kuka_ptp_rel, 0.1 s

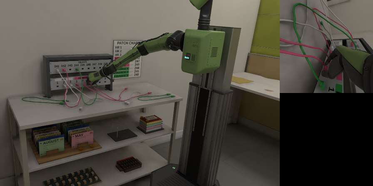R joints -31 75 71 -23 42, 347 -756 840, -6 -73 -68, 99 -10 2, 12, tips 15 28 124, 16 65 126, 6 44 74, -10 40 66. Torso joints 692. Base. Camera 1210 854 1352, -62 -73 -30, -77 63 7

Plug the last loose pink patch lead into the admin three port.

PTP_REL {A1 -0.07, A2 0.06, A3 0.07, A4 -0.06, A5 0.08}
GRIP(11.7)
